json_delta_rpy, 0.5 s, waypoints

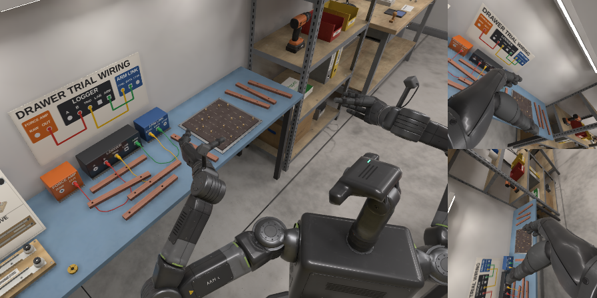R 387 54 1409, 38 92 -13, 82 -40 -41, 96, tips 15 -12 123, 21 106 124, 4 106 125, -13 107 122, -28 104 102. L 254 456 1309, 96 -23 -14, -22 -97 9, 96, tips 15 12 123, 21 -106 124, 4 -106 125, -13 -107 122, -28 -104 102. Base. Camera -455 270 1994, 69 12 -71, 17 -98 0

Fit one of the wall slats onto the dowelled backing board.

{"right": {"position": {"x": 2.2, "y": 1.0, "z": -0.5}, "rotation": {"roll": 0.2, "pitch": 0.4, "yaw": -0.1}}, "left": {"position": {"x": 2.0, "y": 0.8, "z": -0.4}, "rotation": {"roll": 0.1, "pitch": 0.2, "yaw": 0.0}}, "base": {"forward": 54.3, "left": 9.9, "turn_left": 9.0}}
